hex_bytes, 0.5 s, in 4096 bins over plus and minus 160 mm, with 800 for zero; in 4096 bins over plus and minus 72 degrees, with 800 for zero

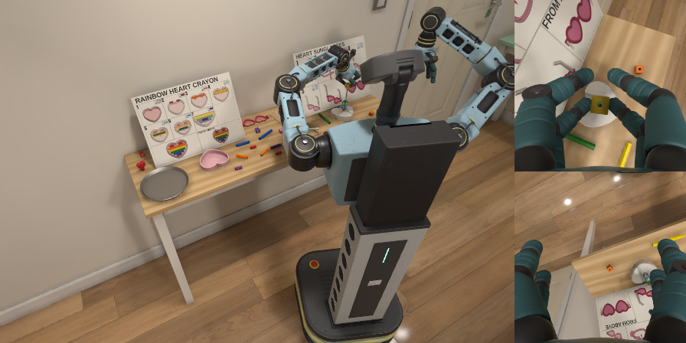R 583 627 1174, 0 100 0, -99 0 -10, 112, tips 19 -66 131, 19 66 131, -19 66 131, -19 -66 131. L 395 737 1384, 43 76 48, 74 0 -67, 13, tips 19 15 131, 19 -14 131, -19 -16 131, -19 16 132. Base. Camera 923, -3 68 73, 100 4 0

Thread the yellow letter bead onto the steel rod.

8008008008008008000008008008008008008008008008008008008007938048738137FE7EAE2F8008008008008008008008008008007EE7F8800800800
